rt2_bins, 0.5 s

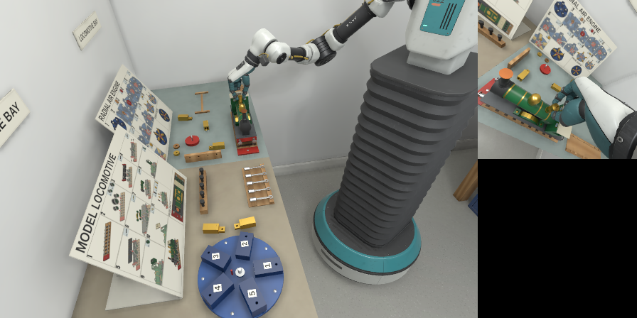R 472 -461 1005, 0 -1 -100, 87 -49 0, 4, tips 11 33 125, 19 59 126, 6 45 70, -10 41 62, -21 41 56. Base. Camera 1020 343 1553, -40 -62 -67, -80 59 -8

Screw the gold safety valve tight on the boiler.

0 128 128 128 128 128 128 225 125 111 133 125 144 132 128 128 128 128 128 128 128 128 128 128 128 128
